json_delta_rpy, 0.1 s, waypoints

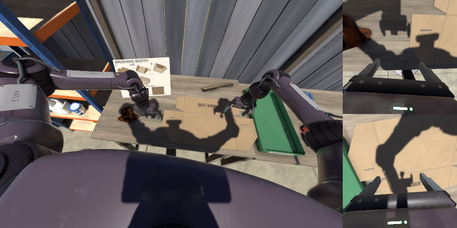R 565 -312 171, 0 7 -100, 0 100 7, 110. L 431 215 171, 0 -7 -100, 0 -100 7, 110. Base. Camera 122 13 799, 49 9 -87, 19 -98 0

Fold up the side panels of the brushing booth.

{"right": {"position": {"x": 0.3, "y": -0.2, "z": -0.5}}, "left": {"position": {"x": 0.7, "y": 0.0, "z": 0.6}}, "base": {"forward": 19.3, "left": -14.2, "turn_left": 0.5}}
